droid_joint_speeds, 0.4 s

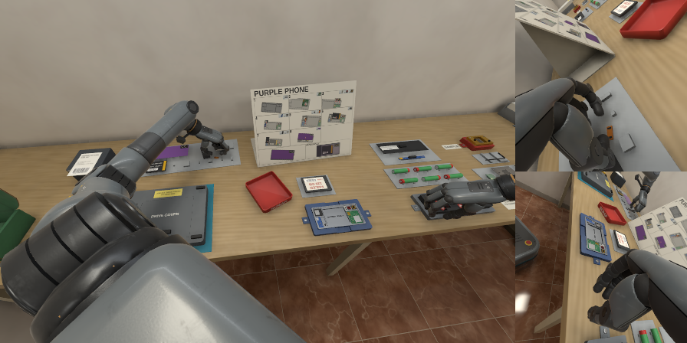R joints 62 40 -43 51 101 -91 -86, 651 -221 100, 0 -1 -100, -24 97 -1, 21, tips 17 28 124, 25 66 125, 6 66 125, -14 66 121. L joints 5 58 6 75 89 -73 -61, 500 544 23, 0 -1 -100, -73 68 -1, 16, tips 18 -24 107, 26 -69 109, 6 -44 75, -13 -40 67. Torso joints 655. Base. Head 36 49. Camera 114 46 606, 53 38 -76, 59 -81 0

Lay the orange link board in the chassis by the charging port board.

[0.01, -0.01, 0.00, -0.01, 0.00, 0.00, 0.00, 0.78, 0.000, 0.000, 0.000, 0.000, 0.000, 0.000, 0.000, 0.000, 0.000, 0.000, 0.000, 0.000, 0.04, -0.01, -0.02, -0.07, 0.00, -0.01, -0.06, 0.83, 0.000, 0.000, 0.000, 0.000, 0.000, 0.000, 0.000, 0.000, 0.000, 0.000, 0.000, 0.000, 0.000, 0.000, 0.000, 0.000, 0.00, 0.00]
